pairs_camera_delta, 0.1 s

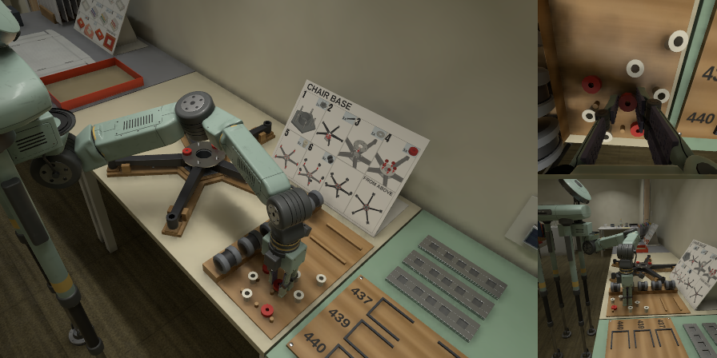R 25 242 926, -6 75 65, 75 47 -47, 27. Base. Camera 828, 6 -75 -66

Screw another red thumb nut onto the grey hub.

position x=-5 y=-43 z=-16 rotation rx=+0.2 ry=-2.6 rz=-2.2 grip=-3 | base forward=+0 left=+0 turn_left=+0.0
